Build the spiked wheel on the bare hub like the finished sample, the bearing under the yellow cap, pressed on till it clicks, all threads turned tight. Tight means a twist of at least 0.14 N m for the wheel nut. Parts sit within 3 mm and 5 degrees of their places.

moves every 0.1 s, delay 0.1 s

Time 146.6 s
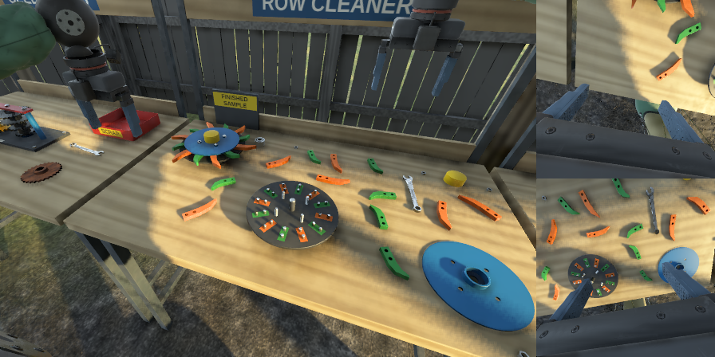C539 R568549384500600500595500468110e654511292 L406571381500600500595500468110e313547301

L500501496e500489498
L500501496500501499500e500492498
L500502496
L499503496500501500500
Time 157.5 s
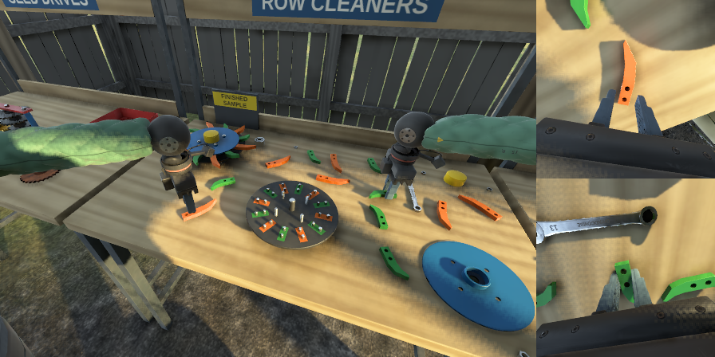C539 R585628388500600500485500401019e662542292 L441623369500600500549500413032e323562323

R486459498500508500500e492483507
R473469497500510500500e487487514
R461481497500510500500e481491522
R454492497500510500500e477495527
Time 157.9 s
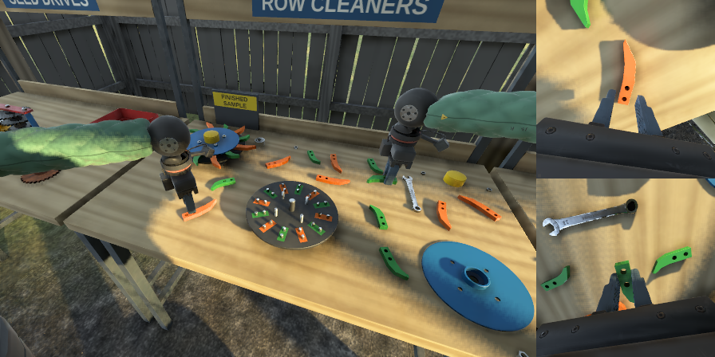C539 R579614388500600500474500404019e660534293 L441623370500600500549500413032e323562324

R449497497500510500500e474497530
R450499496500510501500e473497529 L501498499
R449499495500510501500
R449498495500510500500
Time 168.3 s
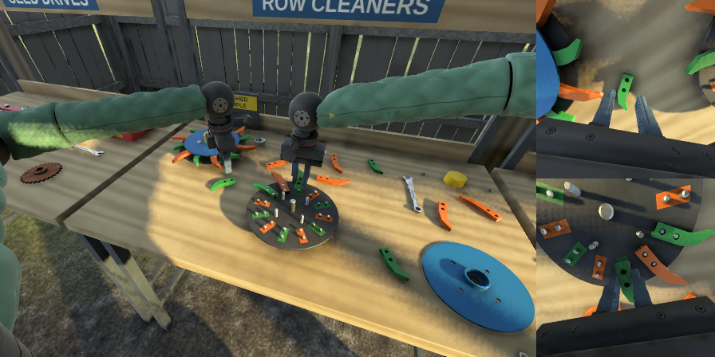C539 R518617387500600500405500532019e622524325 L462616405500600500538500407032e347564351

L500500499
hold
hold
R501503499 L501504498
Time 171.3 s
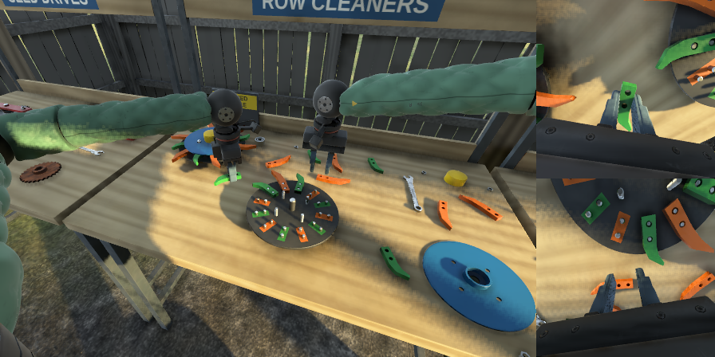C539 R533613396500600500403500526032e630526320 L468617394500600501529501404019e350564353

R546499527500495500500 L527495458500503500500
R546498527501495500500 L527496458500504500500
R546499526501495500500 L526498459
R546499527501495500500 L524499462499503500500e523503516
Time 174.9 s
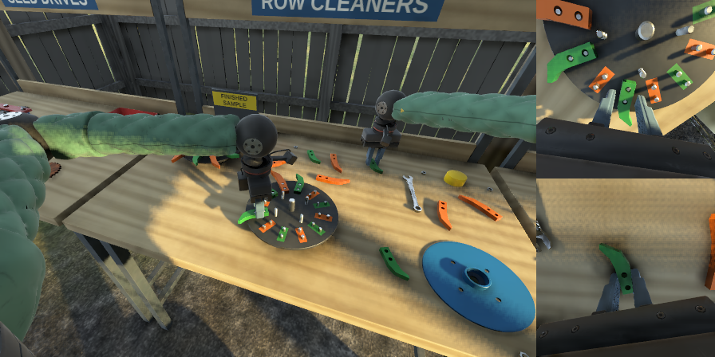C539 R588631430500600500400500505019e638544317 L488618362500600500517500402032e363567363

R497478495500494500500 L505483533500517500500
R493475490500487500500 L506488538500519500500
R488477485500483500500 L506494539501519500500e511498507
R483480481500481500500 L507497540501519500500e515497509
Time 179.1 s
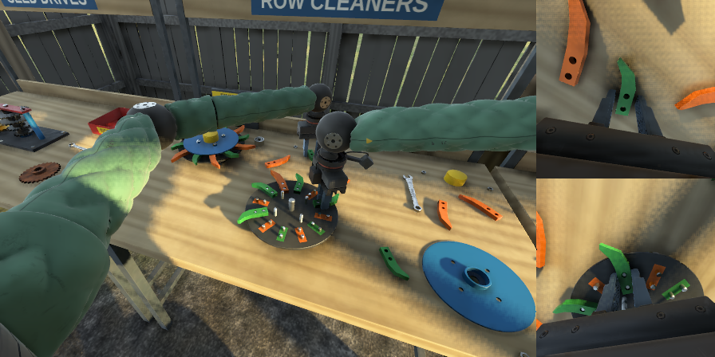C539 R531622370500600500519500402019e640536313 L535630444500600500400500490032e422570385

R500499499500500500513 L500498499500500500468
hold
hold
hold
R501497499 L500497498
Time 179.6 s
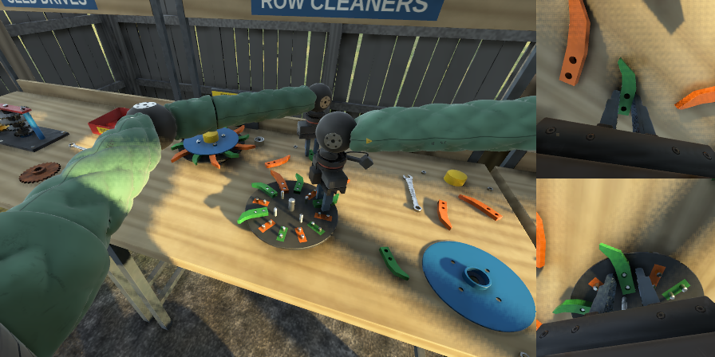C540 R531622370500600500519500402032e640536313 L535630444500600500400500490019e422570385

R502489499500501500500 L500489498501499500500
R505481498500503500500 L500479496501498500500
R521477498501509500500 L499469483500496500500e500488501
R539479498500515500500 L498465468500493500500
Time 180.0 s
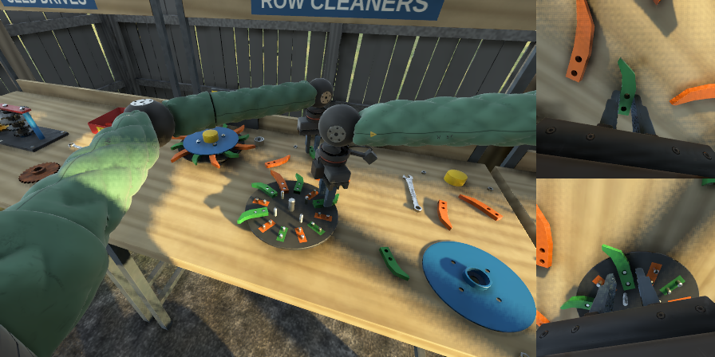C540 R533617370500600500515500401032e641534312 L534625442500600500401500488019e421568384

R551485498500517500500 L497468455500491500500
R553493498500517500500e528502470 L495477450499490500500
R555497500500518500500e527502469 L494485447499490500500
R554499500500518499500 L494490446499490500500
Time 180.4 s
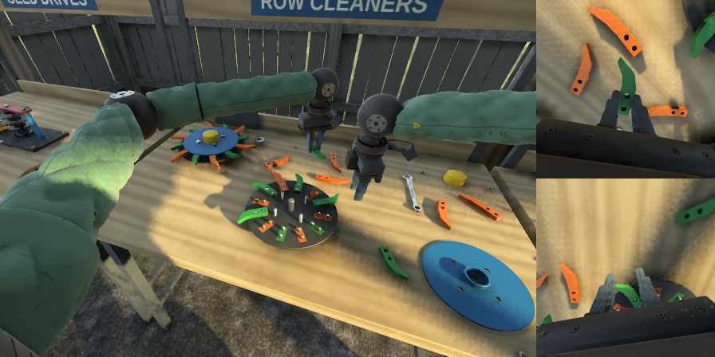C539 R552612370500600500493500400032e653531299 L533614426500600501403500477019e413563384

R555500499500518499500 L494494443499490500500e487503497
R554499499500518500500 L494497443499490500500e491502498
R555498499500518500500e520506470 L493498442499490500500
R554499499500517500500 L494499444499490500500
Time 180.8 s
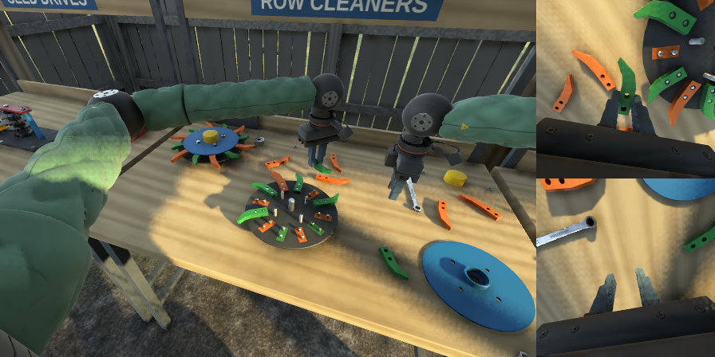C539 R576612370500600500466500406032e665533283 L530611402500600501407501462019e405562382

R553497500500517499500 L494498444499490500500
R555500499500518499500 L493501442499490500500
R554498500500518499500e512506477 L493500443499490500500
R554498500500518500500e510504479 L493500443499490500500
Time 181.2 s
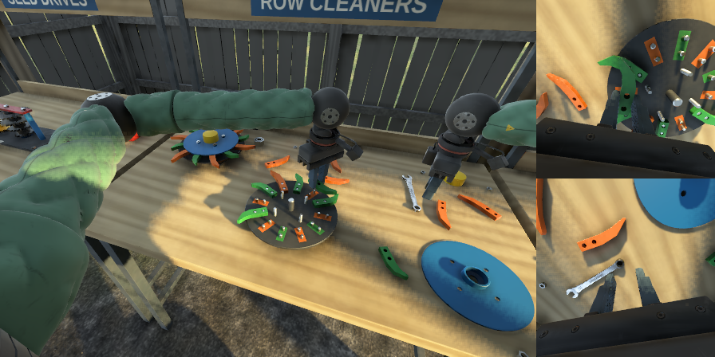C539 R603612370500600500440500420032e673535269 L527611376500600501415501447019e401563382

R553498500500518500500e509506481 L494502445499491500500
R554499499500518499500e508506482 L494505448499491500500
R553502499500518499500e507507484 L495510463499493500500
R553506500500518499500e506510487 L496512478499495500500
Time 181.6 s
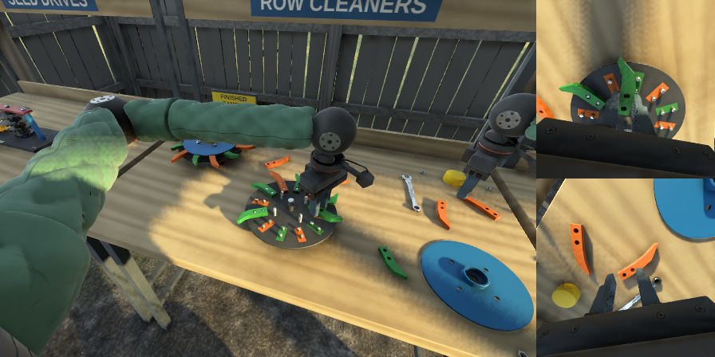C539 R624612371500600500423500437032e678537258 L525613356500600501422501437019e402565382

R549512500500517499500e504510492 L498508490
R545517500500516500500e503511495
R529518500500513500500e501509501
R516517499500509499500
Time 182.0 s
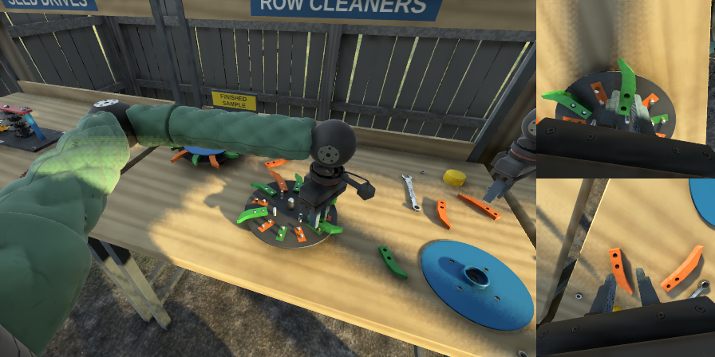C539 R647619371499600500408499461032e681540251 L524616350500600500425500434019e402567382

R505509499501504499500
hold
hold
hold
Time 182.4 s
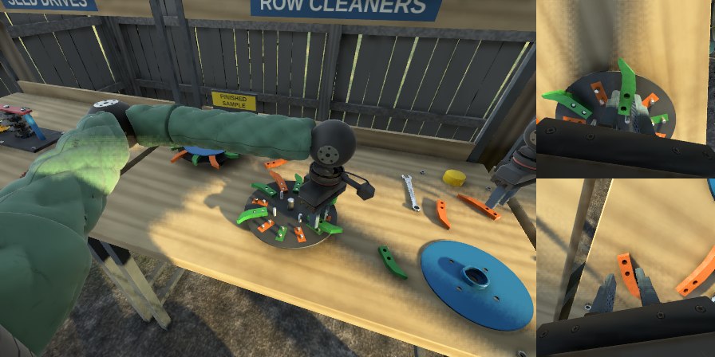C539 R650623371500600500406500467032e681542250 L524616350500600500425500434019e402568382

hold
hold
R498498500 L498499500
R496498500
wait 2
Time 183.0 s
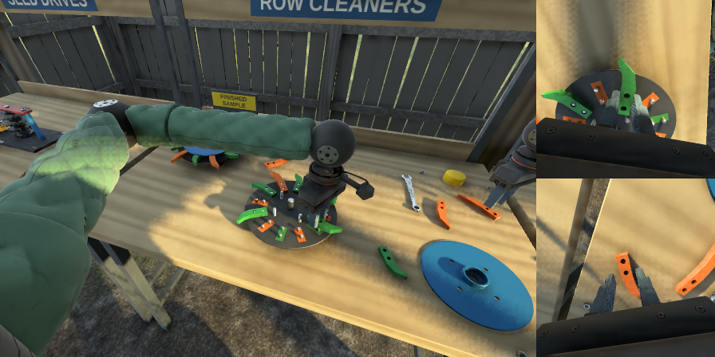C539 R649623371500600500406500467032e681542250 L524616350500600500425500434019e402568382

hold
R499504499 L498503499
R499510499 L498508499
R499513499 L498510499
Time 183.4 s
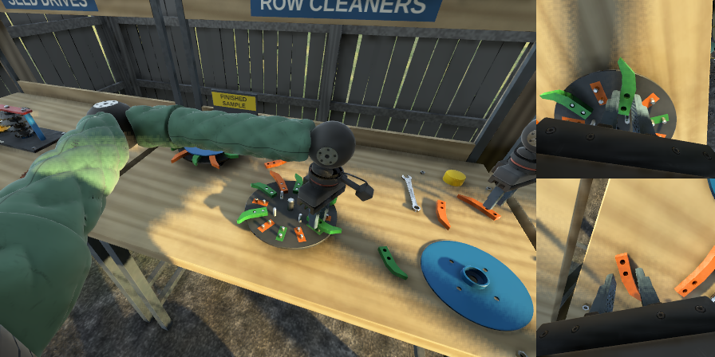C539 R649624371500600500406500467032e681542250 L524617350500600500425500434019e402568382

R499512499 L499509500
R499510499 L499506500501500500500
R499506499 L499504499
hold
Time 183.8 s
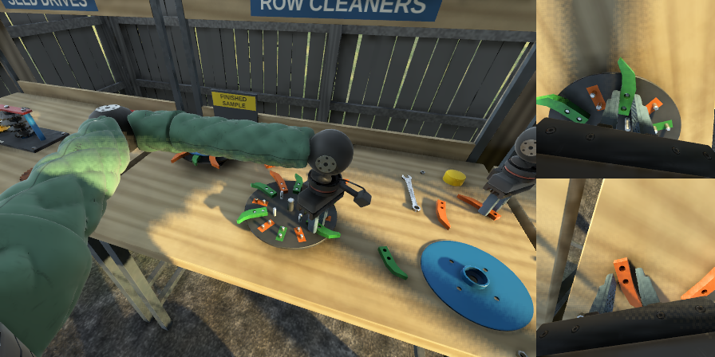C539 R649630371500600500406500467032e681545251 L524621350500600500425500434019e402570382

hold
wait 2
R499498500500501500468 L498500500500500500513
hold
R499498499
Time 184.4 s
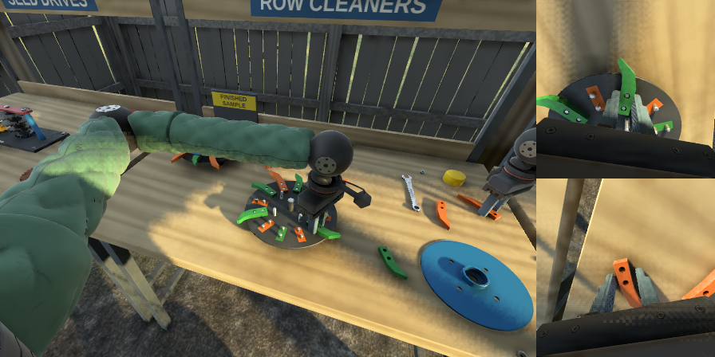C539 R649631371500600500406500467031e681545251 L524622350500600500425500434019e402571382

hold
R499497499 L499497499
R499489499500499500500 L499489499500499500500
R496479499500497500500 L498481503500497500500
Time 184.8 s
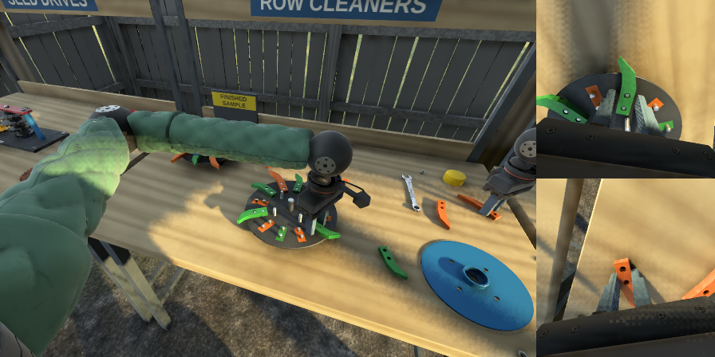C539 R649630371500600500405500467019e681545251 L523622350500600500425500434032e402571382

R484470498500491499500 L494475516500491500500
R471466496499486499500e495486511 L489474530500485500500
R459469495499483500500 L485480540500482500500
R452476494500482500500 L483488545500480500500
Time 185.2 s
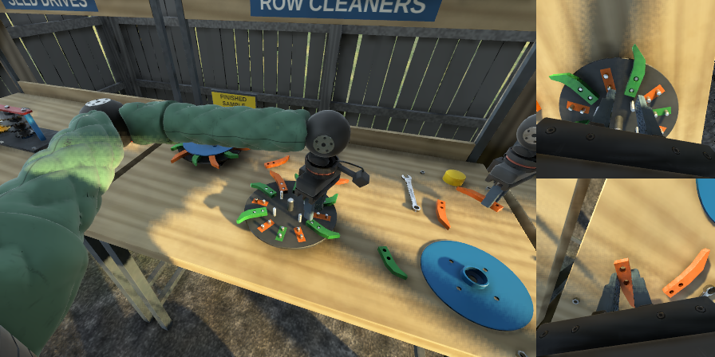C539 R643620370500600500410501456019e680541251 L521613357500600500434500425032e397566381

R449484493500482500500 L483494547500480500500e481497494
R447488493500482500500 L484497547500481500500e485496495
R447492493500482501500e491494523 L484498546501481500500
R448495492499483501500 L484498546501481500500
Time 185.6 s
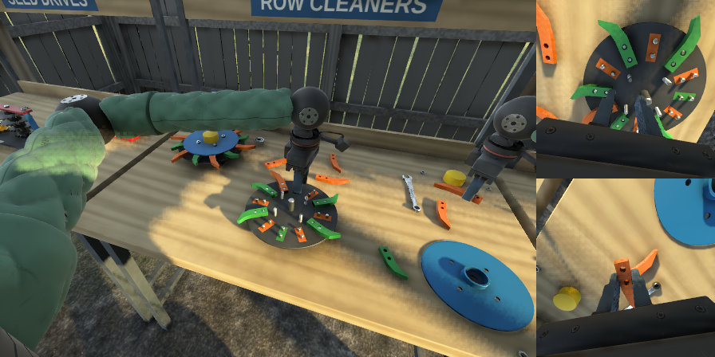C539 R622611368501600501425501433019e679537256 L515609377500600499459499409032e389562378

R447495493500482500500 L484497547501481500500
R446500492500482500500 L482502547500481500500
R447498493500483500500e486497531 L483501546500481500500
R447498493500483500500e483496534 L484502545501481500500
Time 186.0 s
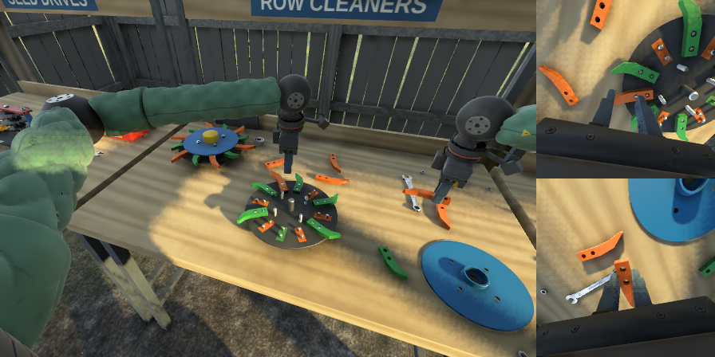C539 R599611365501600500446501416019e675535265 L508610398500600499487499401032e384562376

R446499493500482501500e482498535 L484506545501481500500
R448499493499482501500e481499535 L485511544501481500500
R448499493500483500500e479498536 L486516541501482500500
R447499492500482500500e477499537 L488520536501482500500
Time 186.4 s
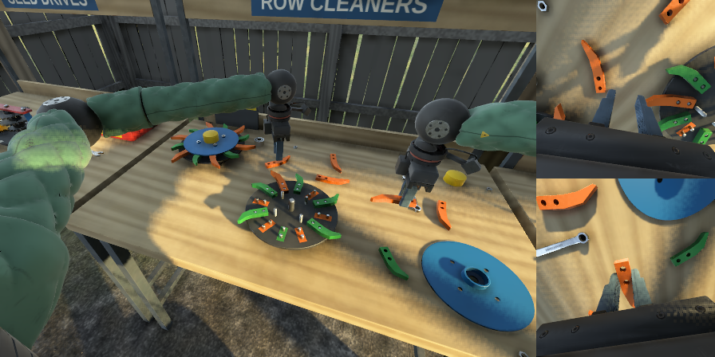C539 R577611362500600500470500404019e668532278 L502613418500600499516499401032e383564375

R447498492500482500500e476500537 L492520524501486500500
R448498493500483501500e475501536 L496517511501491500500
R448498492500483501500e471501537 L499510502
R449498492500482500500e470503537 L500502499
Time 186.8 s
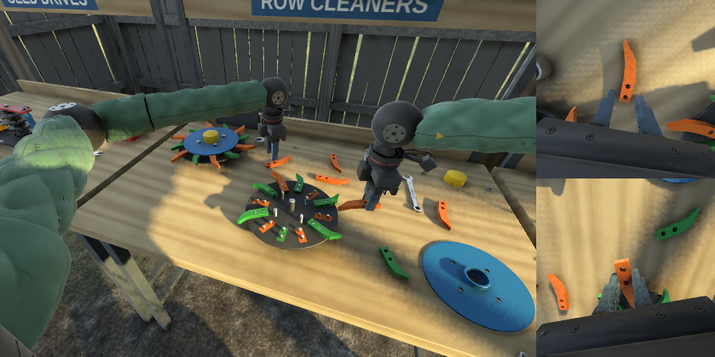C539 R554611359501600500497500400019e658530293 L498622429500600500536500407032e384567375

R447499492500482500500e467503538 L501498499500500500500
R449499493500483501500e464501536
R449499493500482501500
R448498493500482501500
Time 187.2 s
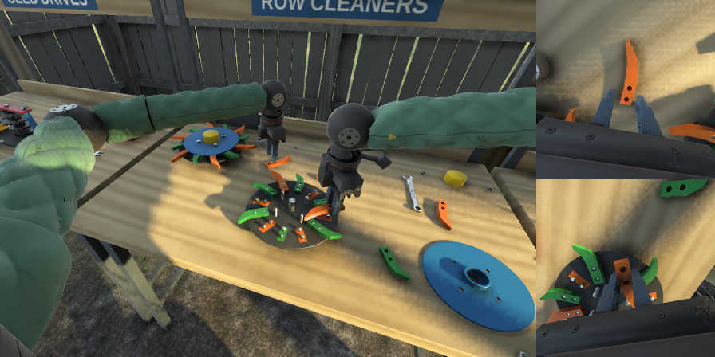C539 R531611356501600500524500403019e644529308 L498623430500600500537500407032e384567375

R449499492500483500500
R449499492500483500500
R450502492500482501500e458506529
R455506493500484501500
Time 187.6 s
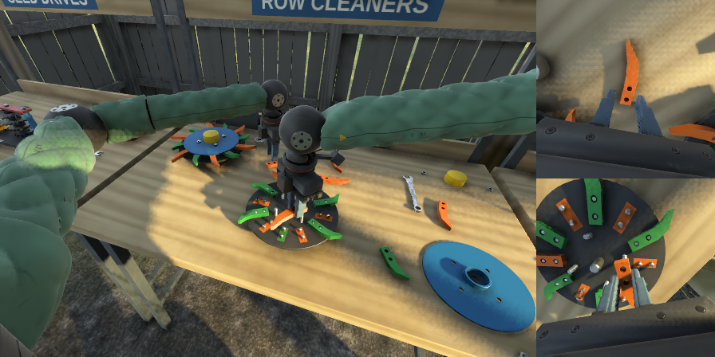C539 R511611354501600500546499411019e626530323 L498623430500600500537500407032e384567375

R466510494500487501500
R481511496500491500500
R493507498
R499501499
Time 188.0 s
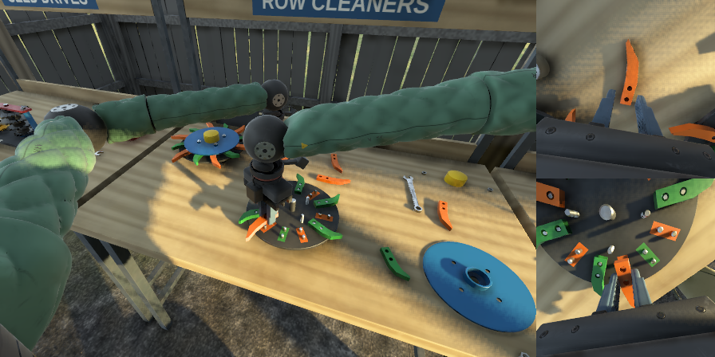C539 R493616351501600499565499424019e614532331 L499623430500600500537500407032e385567375

R501499499501500501500
hold
R501499498500500500500
hold
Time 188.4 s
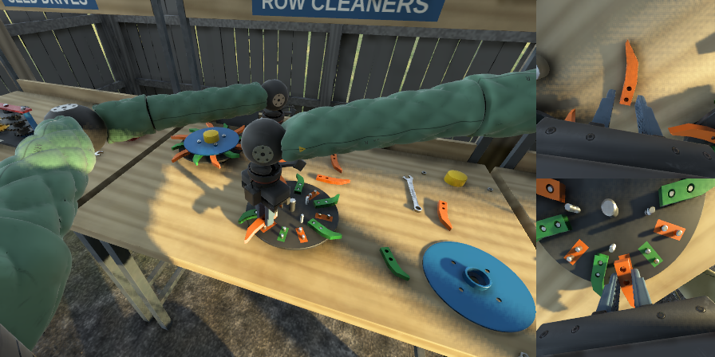C539 R493616351500600500566500425019e613533331 L499623430500600500537500407032e384567375

R500498499
R500498499 L501498498
L502497498
hold
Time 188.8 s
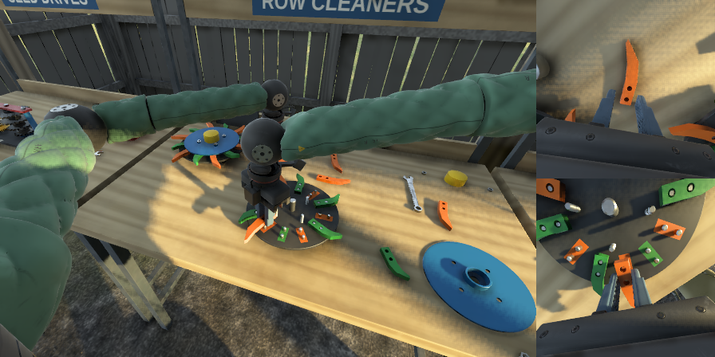C539 R493616351500600500566500425019e613533331 L499623430500600500537500407032e385567375

hold
hold
R500503498 L501504497
R500507498500499500500 L502510496
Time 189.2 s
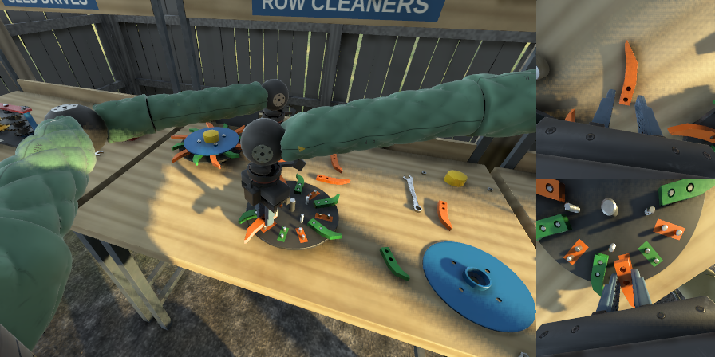C539 R493616351500600500566500425019e613533331 L499623429500600500537500407032e385567375

R501509498 L502514497
R501508499 L501514498
R500508499 L500511499
R500509499 L500506499
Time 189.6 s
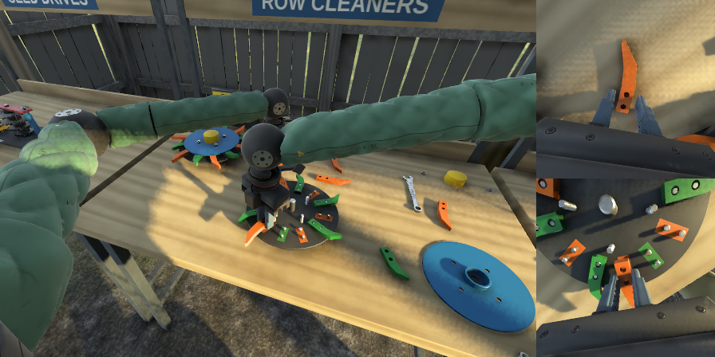C539 R493619351500600500567500425019e613535332 L499629429500600500537500407032e385570375

hold
L501500500
R501510499
hold
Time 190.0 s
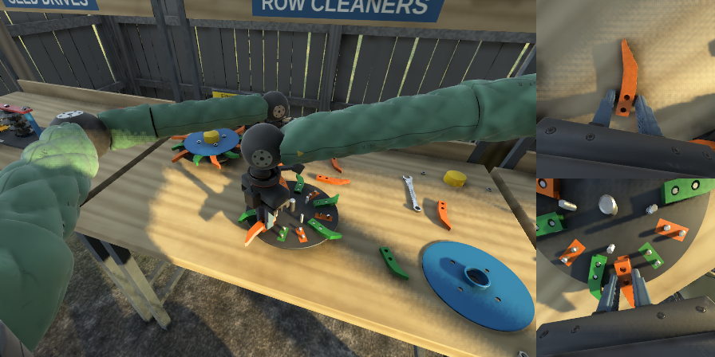C539 R493619352500600499567499425019e613535332 L499631429500600500537500407032e385571375

R501509499
R500504499
R500499499
R500494499
R501489498
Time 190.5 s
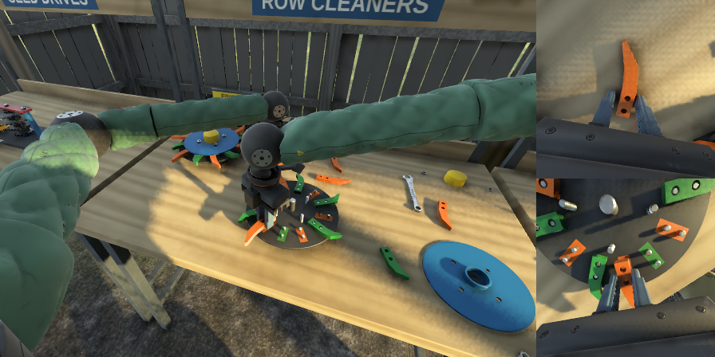C539 R493619351500600499567499425019e613535332 L499631429500600500537500407032e385571375

R501490497
hold
hold
hold
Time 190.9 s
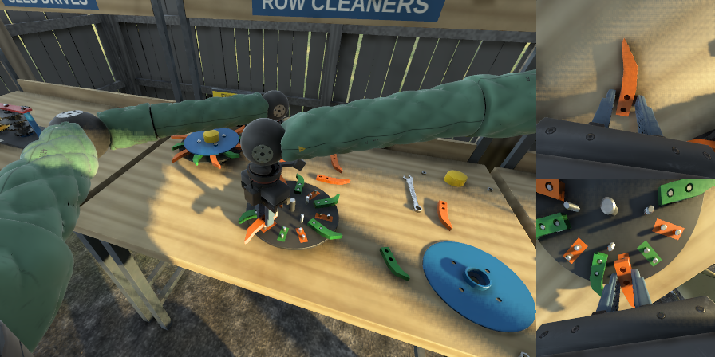C539 R493616351500600500567500425019e613533331 L499631429500600500537500407032e385571375

hold
hold
R501499498
R502499498
R502499498
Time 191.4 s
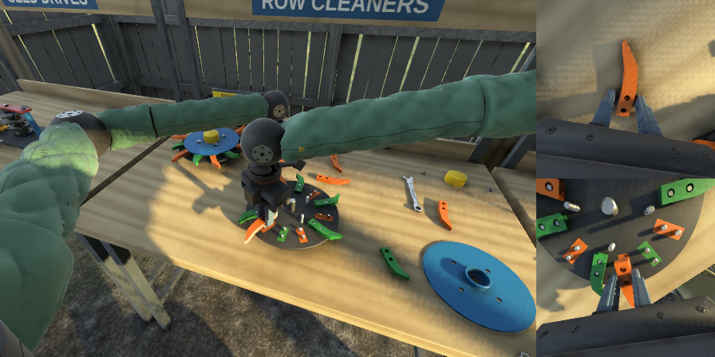C539 R493616351500600500567500425019e614533331 L499631429500600500537500407032e385571375

hold
hold
R500505499
R500511498
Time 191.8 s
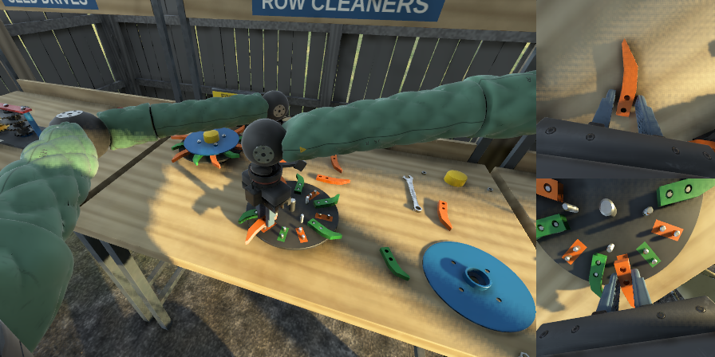C539 R493616351500600500567500425019e614533331 L499631429500600500537500407032e385571375

R501512498
R501508499e498506502
R500504499
hold
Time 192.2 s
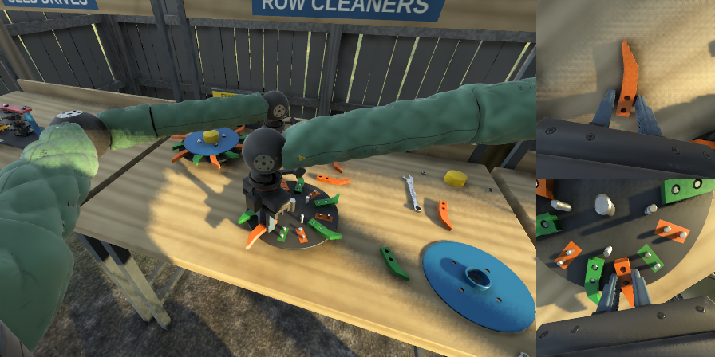C539 R493621351500600500567500425019e613535332 L499631429500600500537500407032e385571374

hold
R500499498500500500513 L500498499500500500468
hold
hold
L501498498
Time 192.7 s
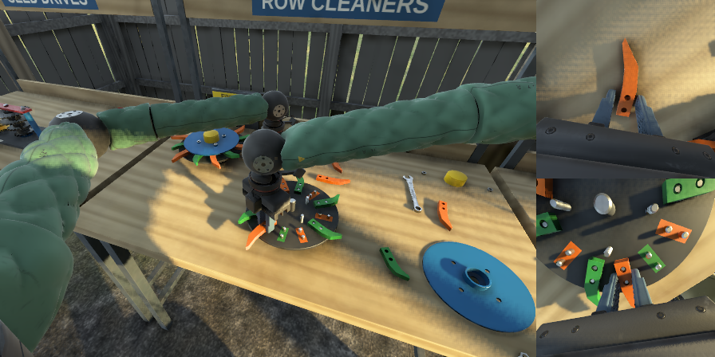C539 R493622351500600500567500425029e613535332 L499631429500600500537500407026e385571374

hold
hold
R501497499 L501497499
R501491499 L501490499501499500500
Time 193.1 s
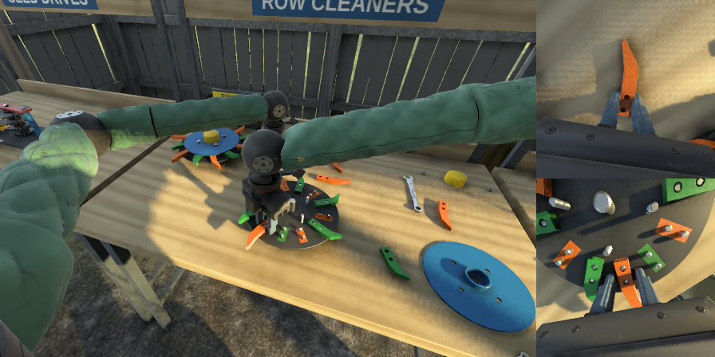C539 R493622351500600500567499425032e613535332 L499631429500600500537500407019e385571375

R504484498501498500500 L502481496
R518481495501492500500 L507473486500497500500
R533483491500488500500 L515469474500494500500
R545489489500485500500 L522473464500492500500
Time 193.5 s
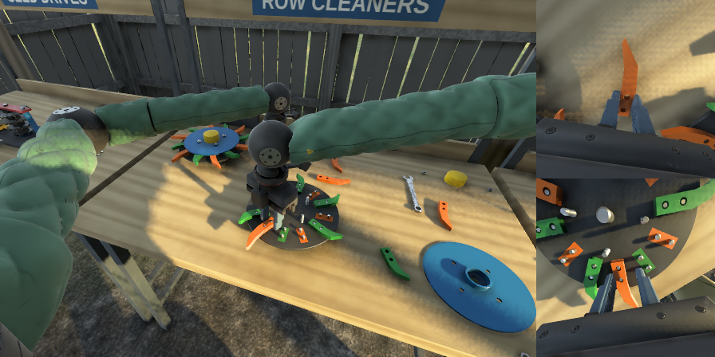C540 R496617350501600500570500429032e617532329 L501624426500600500539500408019e385569374

R549495488500484500500 L526480458500491500500e514496506
R549499488500484500500e543505470 L526488456499491500500e516497507
R549499488499484500500e543505467 L526492454499492500500
R548499488499484500500e542506465 L526496453499492500500
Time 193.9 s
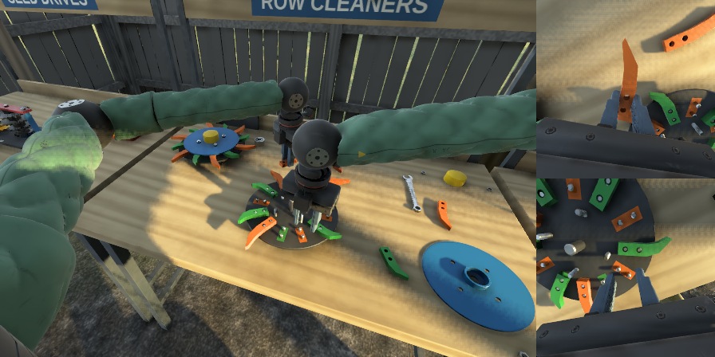C539 R519614345500600501587500450032e635532317 L511615408500600501552500415019e388566377

R548499488500483500500 L527497454500491500500
R548499488500483499500 L526499455500492500500
R548499488500484499500 L525500459500493500500
R549501488500484500500e536507456 L518502469499494500500
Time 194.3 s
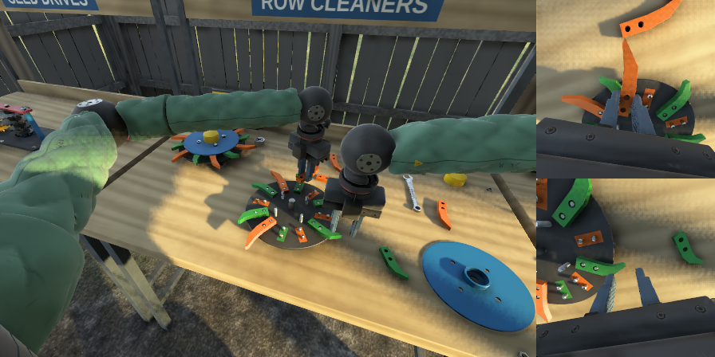C539 R539614340500600500596500473032e653534300 L522615388500600501562501422019e396566380

R548505488500484500500 L511504480499496500500
R544510489500485499500 L505503490
R538515491500486499500
R525516493500489500500
